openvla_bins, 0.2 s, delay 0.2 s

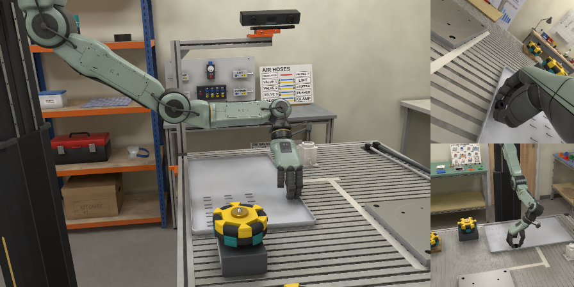R 239 150 1116, 4 95 30, 1 30 -95, 19, tips 20 36 149, 31 74 150, 8 75 150, -13 49 80. Base. Camera 517, -4 -95 -30

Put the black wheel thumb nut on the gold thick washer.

128 128 128 128 128 128 6 129 135 126 127 125 128 128 125 127 128 128 125 128 128 128
